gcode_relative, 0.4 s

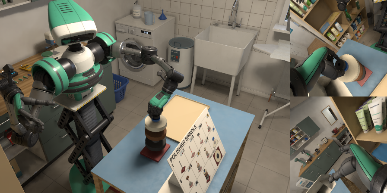R 342 -461 518, 81 49 -32, 51 -86 -3, 96, tips 15 -12 123, 21 106 124, 4 106 125, -13 107 122, -28 104 102. L 519 0 269, 0 0 -100, 37 93 0, 23, tips 15 -21 125, 15 -73 126, 7 -45 63, -10 -43 56, -22 -42 51. Base. Camera 1018 -836 1076, -45 68 -58, 84 55 -2

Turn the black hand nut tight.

T2 G91 G1 X0.2 Y0.8 Z0.0 A0.0 B0.2 C43.0 S27.7
T2 M100 (thumb) 0.5 6.5 0.2
T2 M100 (index) -0.8 -7.2 0.2
